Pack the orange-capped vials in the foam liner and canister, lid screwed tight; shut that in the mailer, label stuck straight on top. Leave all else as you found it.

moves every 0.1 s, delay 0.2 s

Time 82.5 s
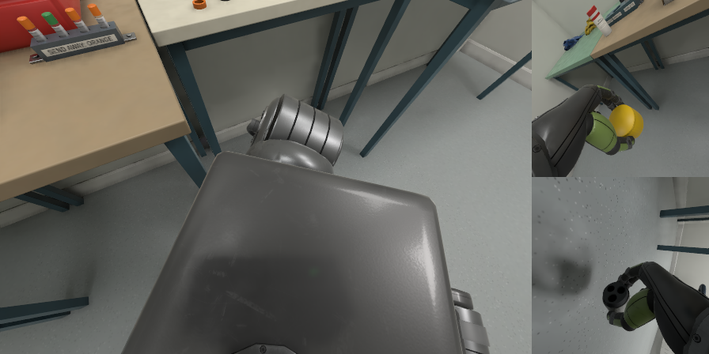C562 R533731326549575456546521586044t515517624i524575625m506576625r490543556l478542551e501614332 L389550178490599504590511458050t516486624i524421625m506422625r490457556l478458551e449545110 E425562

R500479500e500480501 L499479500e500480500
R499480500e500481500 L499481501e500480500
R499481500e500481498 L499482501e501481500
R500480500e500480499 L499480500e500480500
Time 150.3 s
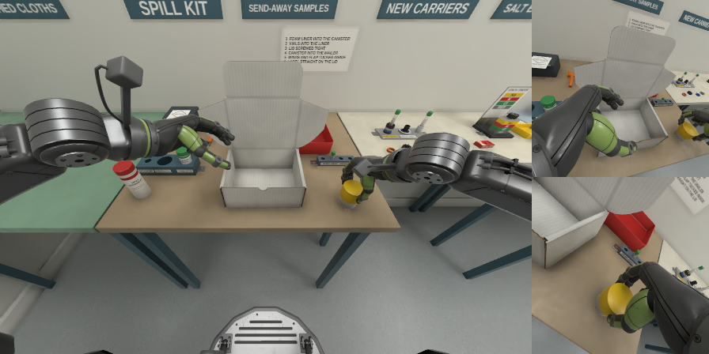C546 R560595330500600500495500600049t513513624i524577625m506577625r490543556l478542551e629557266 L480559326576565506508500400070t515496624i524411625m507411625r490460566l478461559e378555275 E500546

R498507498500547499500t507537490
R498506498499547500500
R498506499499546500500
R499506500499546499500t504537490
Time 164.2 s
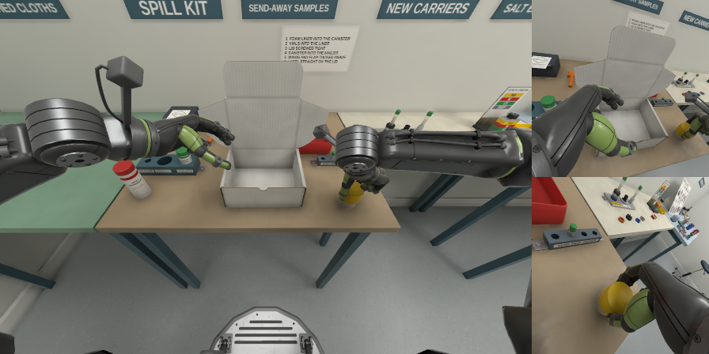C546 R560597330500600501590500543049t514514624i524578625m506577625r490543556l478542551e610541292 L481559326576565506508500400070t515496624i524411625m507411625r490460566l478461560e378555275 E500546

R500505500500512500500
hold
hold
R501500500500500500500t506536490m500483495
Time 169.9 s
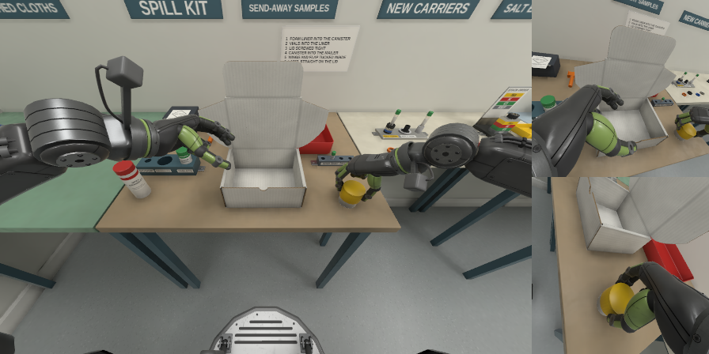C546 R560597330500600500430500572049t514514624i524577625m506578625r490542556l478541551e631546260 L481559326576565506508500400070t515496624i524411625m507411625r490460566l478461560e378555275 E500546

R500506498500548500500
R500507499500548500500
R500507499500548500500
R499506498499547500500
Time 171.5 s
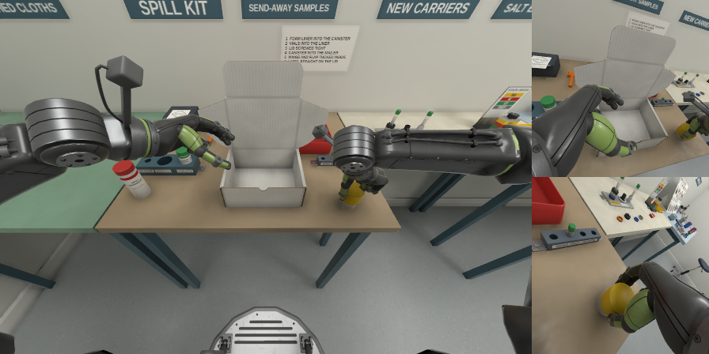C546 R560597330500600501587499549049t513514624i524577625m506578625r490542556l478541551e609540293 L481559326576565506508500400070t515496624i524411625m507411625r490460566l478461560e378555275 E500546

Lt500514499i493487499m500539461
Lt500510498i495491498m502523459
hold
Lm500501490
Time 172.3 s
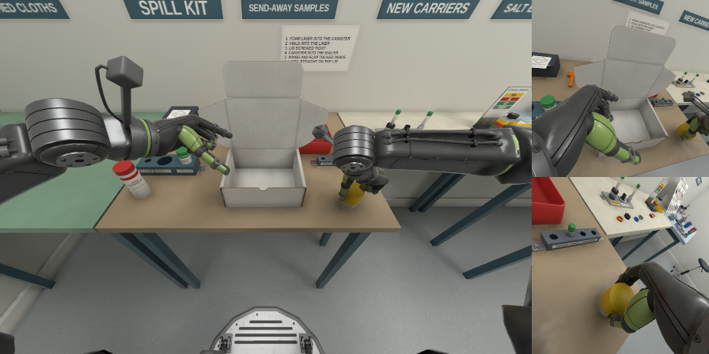C546 R560597330500600501587499549049t513514624i524577625m506578625r490542556l478541551e609540293 L481559326576565506508500400072t515512623i516394624m506456575r490460566l478461559e378555275 E500546

R500495499499484500500e504479489
R500496499499467499500e518481477
R501495498500470500500e518494478
R501493498501485500500
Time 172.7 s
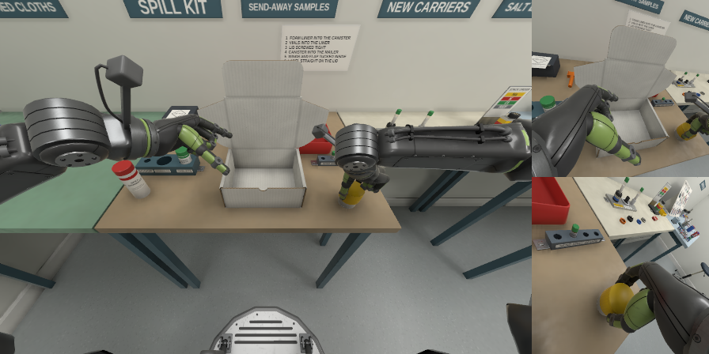C546 R560596329500600500582500557049t514514624i524577625m506578625r490542556l478541551e610535290 L481559326576565506508500400072t515512623i516394624m506457574r490460566l478461560e378555274 E500546

R500489500501492500500
R500485500500491500500
R500480499500488501500
R500476499500486501500
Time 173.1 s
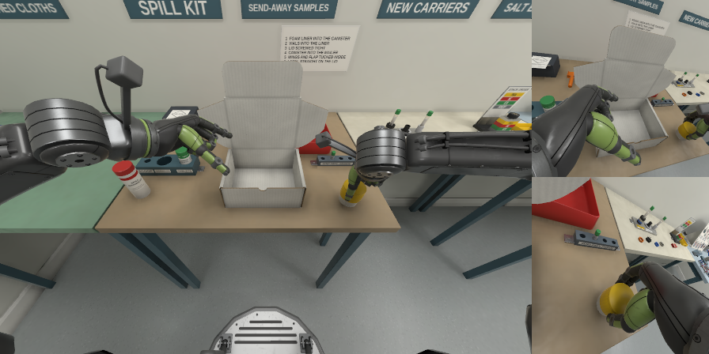C546 R560593329501600500561499579049t514514624i524577625m506578625r490542556l478541551e615533283 L480559326576565506508500400072t515512623i516394624m506457574r490460566l478461559e377555275 E500546

R500477499500487500500
R500480500500489500500
R500486500500491500500
R500490499500494500500
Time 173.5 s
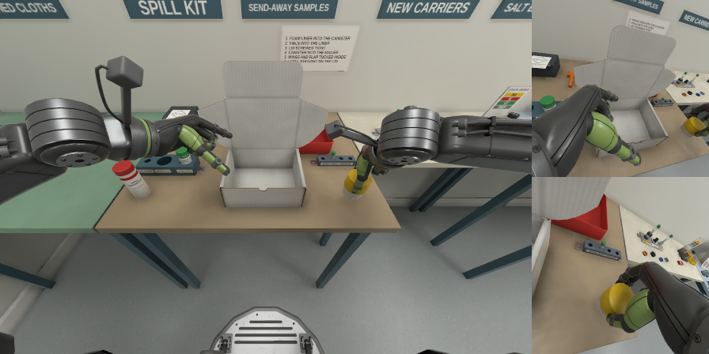C546 R560584329500600500544500590049t514514624i524577625m506578625r490542556l478541551e619532277 L480559326576565506508500400072t515512623i516394624m506457574r490460566l478461560e378555275 E500546

hold
Rt502537490m500480493r500501500
R500499500500500500500
hold
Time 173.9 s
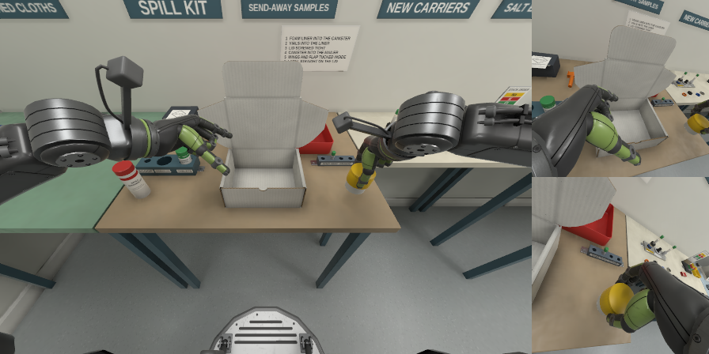C546 R560580329500600500535500594049t514514624i524577625m506578625r490542556l478541551e621532274 L480559326576565506508500400072t515512623i516394624m506457574r490460566l478461560e378555275 E500546

R500499499
hold
B499500500
B497500500
B495501500
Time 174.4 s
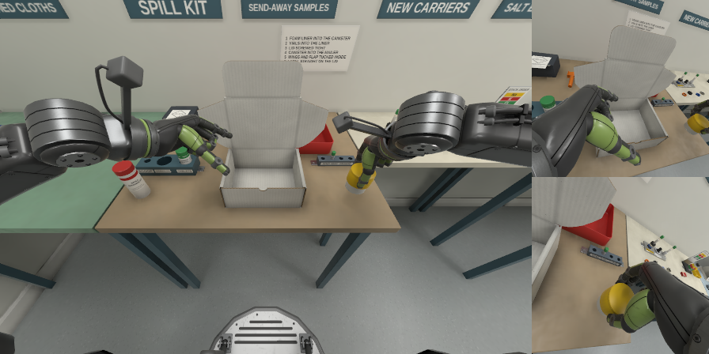C546 R560580329500600500535500594049t514513624i524577625m506578625r490543556l478541551e621532274 L480559326576565506508500400072t515512623i516394624m506457574r490460566l478461560e378555275 E500546

B494501500
B492501500
B491501500
B491501500
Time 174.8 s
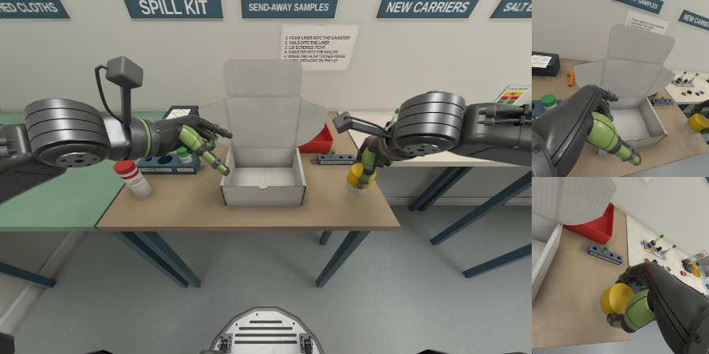C546 R560580329500600500535500594049t514513624i524577625m506578625r490543556l478541551e621532274 L480559326576565506508500400072t515512623i516394624m506457574r490460566l478461560e377555274 E500546

B491501500
B490501500
B490501500
B491501500
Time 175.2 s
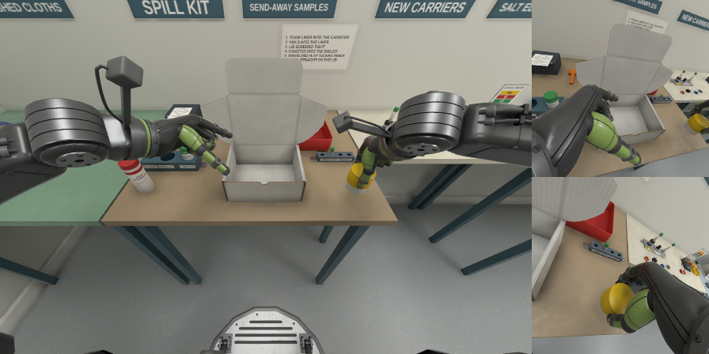C546 R560580329500600500535500594049t514513624i524577625m506578625r490543556l478541551e621532274 L480559326576565506508500400072t515512623i516394624m506457574r490460566l478461559e378555274 E500546

B491501500
B491501500
B492501500
B494501500
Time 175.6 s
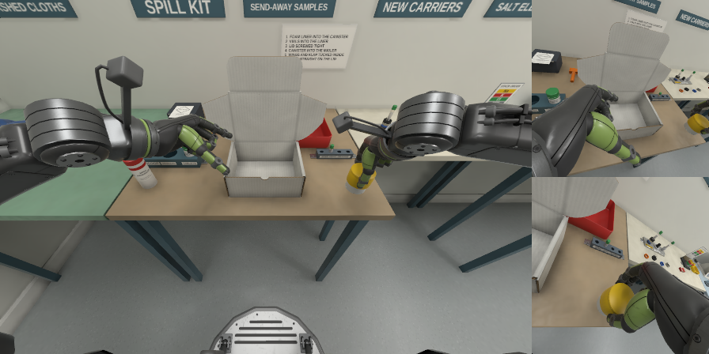C546 R560580329500600500535500594049t514513624i524577625m506578625r490543556l478541551e621532274 L480559326576565506508500400072t515512623i516394624m506457574r490460566l478461559e378555275 E500546

B495501500
B497501500
B498500500
hold
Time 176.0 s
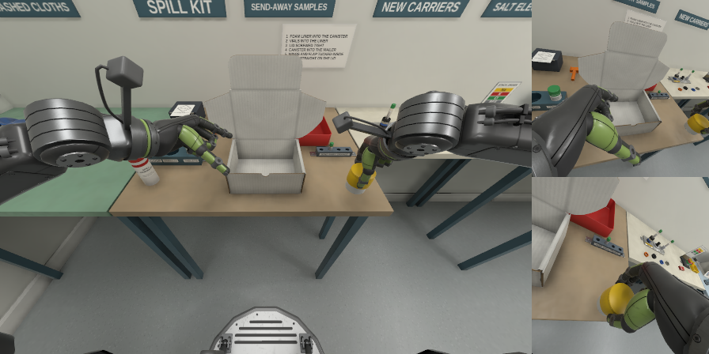C546 R560580329500600500535500594049t514513624i524577625m506578625r490543556l478541551e621532275 L480559326576565506508500400072t515512623i516394624m506457574r490460566l478461559e378555275 E500546

B498500500
B496501500
Rt501537490i499482496 B493501500
B492501500
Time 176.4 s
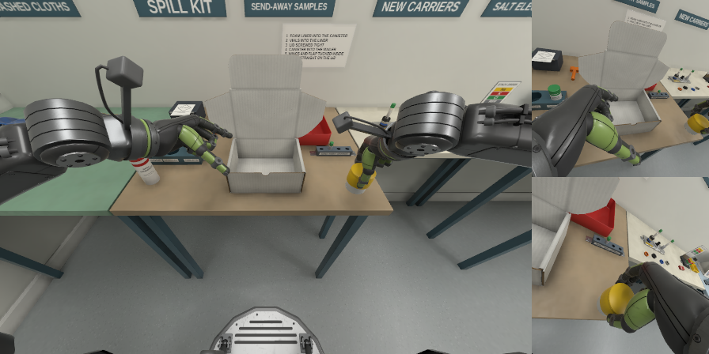C546 R560580329500600500535500594049t514513624i524577625m506578625r490543556l478541551e621532274 L480559326576565506508500400072t515512623i516394624m506457574r490460566l478461559e377555274 E500546

B491501500
B491501500
B492501500
Rt505537491 B494501500
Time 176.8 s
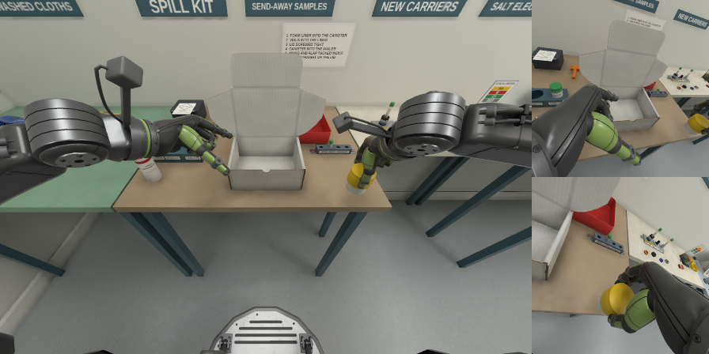C546 R560580329500600500535500594049t512514624i525576625m506578625r490543556l478541551e621532274 L480559326576565506508500400072t515512623i516394624m506457574r490460566l478461559e378555275 E500546

B496500500
hold
hold
hold
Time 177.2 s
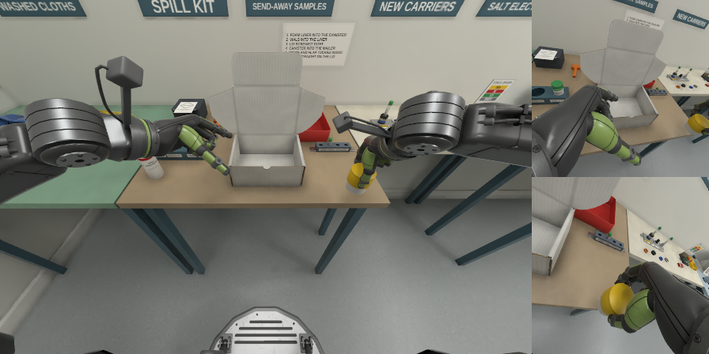C546 R560580330500600500535500594049t512513624i525576625m506578625r490543556l478541551e621532275 L480559326576565506508500400072t515512623i516394624m506457574r490460566l478461559e378555275 E500546

hold
Rt506537490i497483497
hold
hold
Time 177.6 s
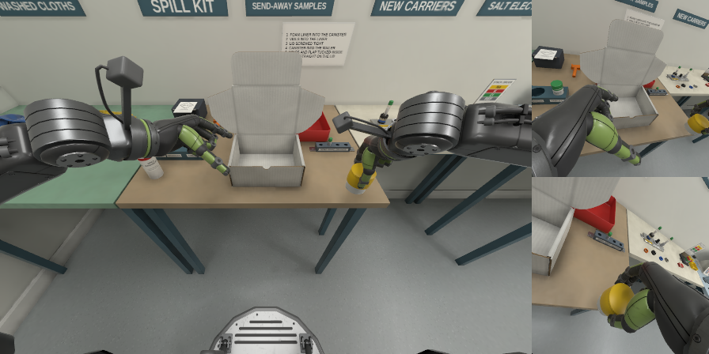C546 R560580329500600500535500594049t512513624i525576625m506578625r490543556l478541551e621532274 L480559326576565506508500400072t515512623i516394624m506457574r490460566l478461560e378555275 E500546

R497497500500498500500
R494496500500496500500
R489493501500492500500
R485491502500489500500 Lt500495502i499506502
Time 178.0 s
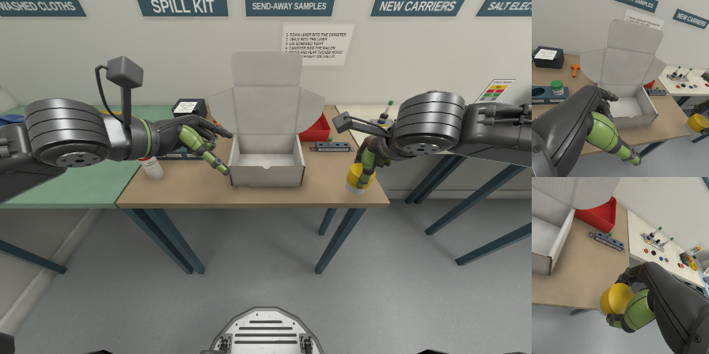C546 R560580330500600500534500594049t514513624i524576625m506577625r490543556l478541551e621531275 L480559326576565506508500400072t515512623i516394624m506457574r490460566l478461560e378555275 E500546

R480489502500486500500 L501500500500500498500t500488502i499512502
R477487503500484500500 L503501502500500496500t500489501i500512501
R476486504501483500500 L506503504501501493500t500495501i500505501
R475486503501483501500 L509505505501501489500t500495501i500503501m500500499r500500499l500500499
